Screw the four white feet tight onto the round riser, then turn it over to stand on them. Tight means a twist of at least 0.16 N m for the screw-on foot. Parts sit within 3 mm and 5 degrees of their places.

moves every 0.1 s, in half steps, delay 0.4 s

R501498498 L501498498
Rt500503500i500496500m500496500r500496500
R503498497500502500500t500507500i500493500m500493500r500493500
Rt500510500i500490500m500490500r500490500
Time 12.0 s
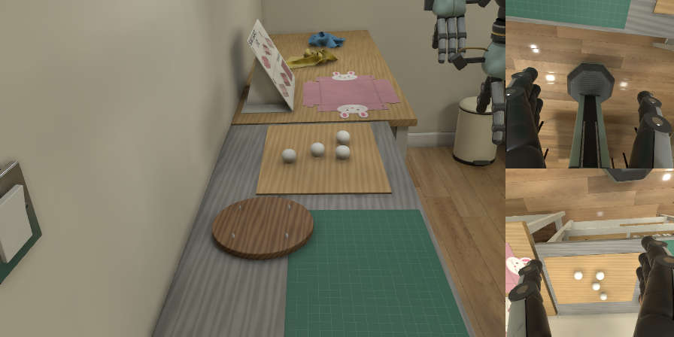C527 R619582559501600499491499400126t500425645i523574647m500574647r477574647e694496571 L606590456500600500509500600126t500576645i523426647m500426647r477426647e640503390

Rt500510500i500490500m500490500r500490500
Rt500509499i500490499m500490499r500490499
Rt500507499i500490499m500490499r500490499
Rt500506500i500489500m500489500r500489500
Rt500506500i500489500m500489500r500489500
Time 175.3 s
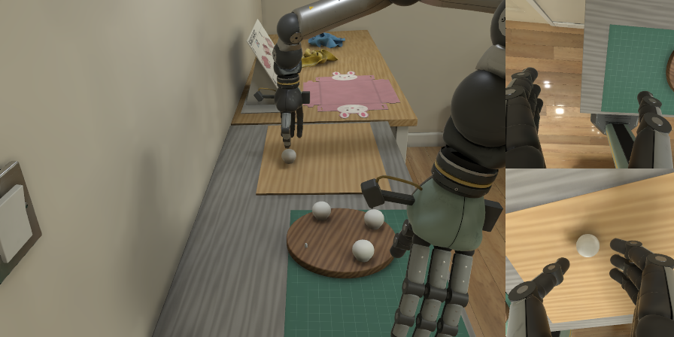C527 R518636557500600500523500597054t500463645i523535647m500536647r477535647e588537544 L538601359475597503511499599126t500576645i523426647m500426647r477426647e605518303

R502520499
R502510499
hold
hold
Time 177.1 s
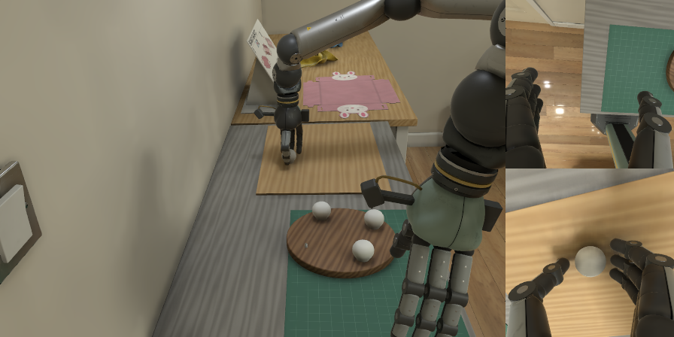C527 R517648556500600500523500597054t500463645i523535647m500536647r477535647e586545542 L538601359475597503511500599126t500576645i523426647m500426647r477426647e605518303

R504498501500504500500t500505500i500497500m500497500r500497500
Rt500504499i500497499m500498499r500498499
R502498499500502500500t500507498i500497499m500496498r500497499
R502496499500504500500t500510497i500495499m500493498r500495499
R504478499
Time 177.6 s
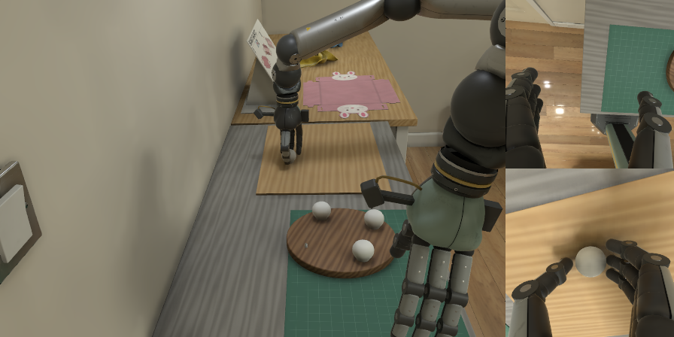C527 R517648555500600501524499597041t500470645i523528647m500528647r477528647e586545541 L538601359475597503511499599126t500576645i523426647m500426647r477426647e605518303

R503454497500500500500i500496499m500491498r500496499
R505430490500490500500m500489498
R506422473500482500500t500507499
R508440439500478500500i500498500
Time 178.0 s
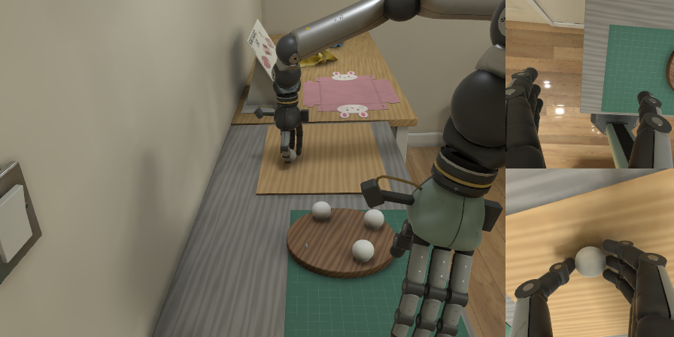C527 R517648555500600501527499596037t500474644i523524646m500528646r477524646e586545541 L538601359475597503511500599126t500576645i523426647m500426647r477426647e605518303

R512470409500478500500r500499500
R515488391500478500500
R514496387500478500500t500509498i500498500m500488498r500498500
R512498388500478500500
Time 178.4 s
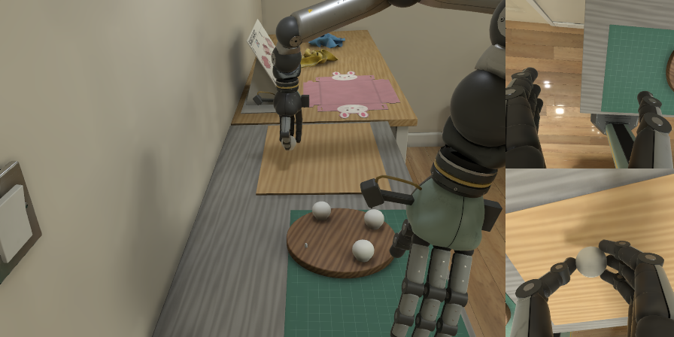C527 R517635553500600501520499598036t500475644i523520645m500528647r477520645e588536543 L538601359475597503511500599126t500576645i523426647m500426647r477426647e605518303

R512498390498478499500
R513498392498478499500m500487497r500499500
R514500389500478500500
R514500389500478500500
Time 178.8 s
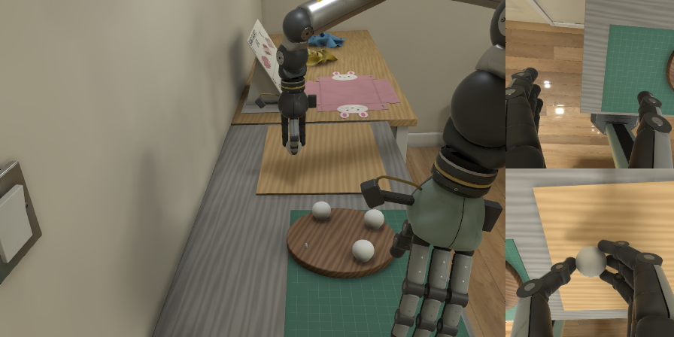C527 R519632534500600501506499600036t500474644i523519645m500528647r477520645e588531543 L538601359475597503511499599126t500576645i523426647m500426647r477426647e605518303

R514498389498478501500
R513498391498478501500
R512500390500478500500
R513500391500478500500
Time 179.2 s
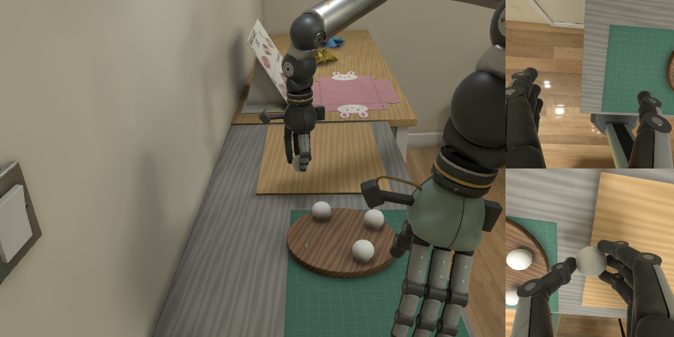C527 R521632507500600501487499599036t500475645i523519646m500528647r477518645e584529536 L538601359475597503511500599126t500576645i523426647m500426647r477426647e605518303

R513500393500478500500
R512508404500478500500
R512516417498478501500
R508518437498478501500
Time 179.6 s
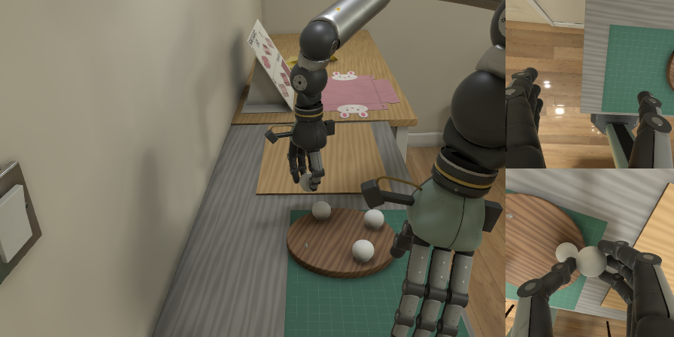C527 R523632486500600501473499596036t500475645i523519646m500528647r477518645e578529524 L538601358475597503511500599126t500576645i523426647m500426647r477426647e605518303

R506516458500480500500
R506510479500488500500
R503502495
hold
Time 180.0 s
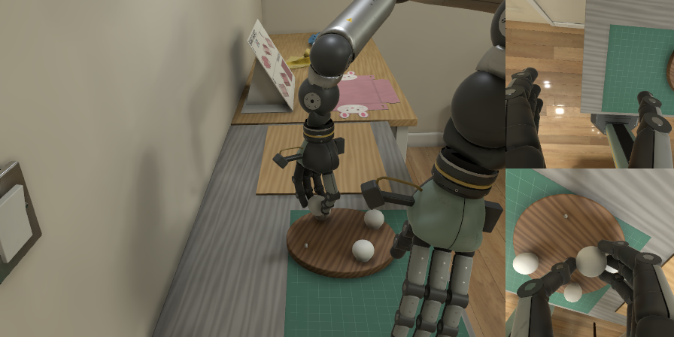C527 R526633463500600501457499590036t500475645i523519646m500528647r477518645e574530510 L538601358475597503511499599126t500576645i523426647m500426647r477426647e605518303

hold
hold
hold
hold
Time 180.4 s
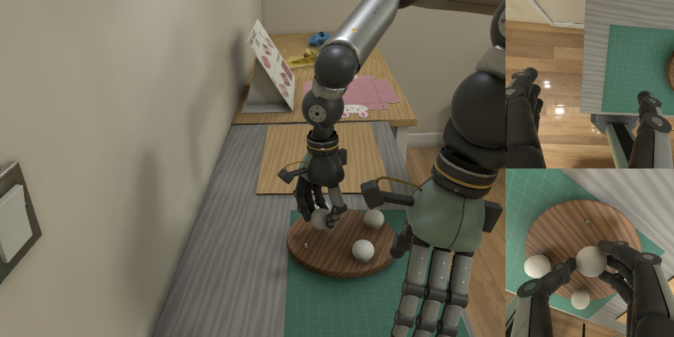C527 R526636455500600501447499585036t500475645i523519646m500528647r477518645e573532505 L538601358475597503511499599126t500576645i523426647m500426647r477426647e604518303

R501498504
hold
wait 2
R484502488
R468506476
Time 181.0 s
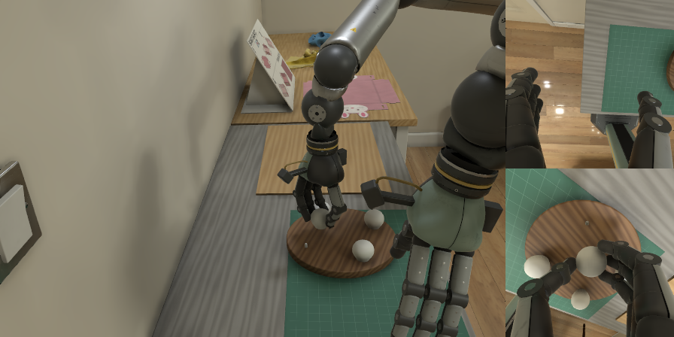C527 R526636455500600501447499585036t500475645i523519646m500528647r477518645e573532505 L538601358475597503511499599126t500576645i523426647m500426647r477426647e605518303

R467510473
R473514479
R486518488
R495516497
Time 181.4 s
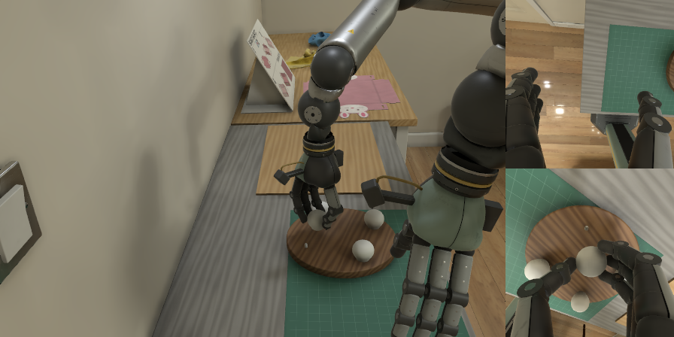C527 R523637453500600501447500585036t500475645i523519646m500528647r477518645e572532503 L538601359475597503511500599126t500576645i523426647m500426647r477426647e605518303

R501514502
R502510501
R502508501i500498499m500486497
R502506501
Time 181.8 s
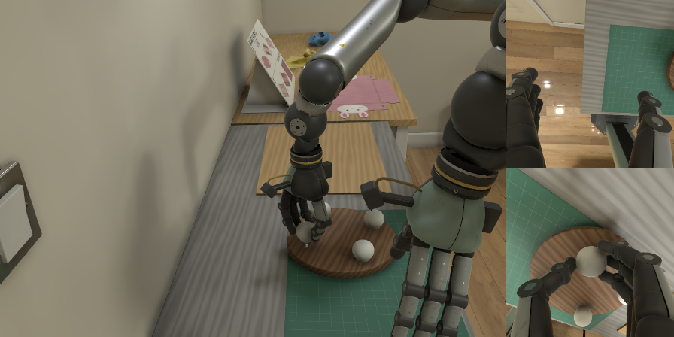C527 R518641449500600501447499585036t500475645i523519646m500528647r477518645e571536493 L538601358475597503511499599126t500576645i523426647m500426647r477426647e605518303

R502506501
R503508503
hold
hold
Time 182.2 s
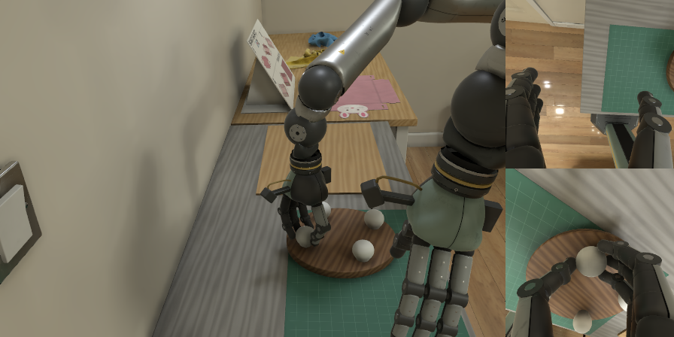C527 R518643449500600501447500585035t500475645i523518645m500528647r477518645e571538493 L538601358475597503511499599126t500576645i523426647m500426647r477426647e605518303

hold
R502502501500548500500
R501502502498594501500t500510497r500499500
R501502502498612499500
R501502502498616499500
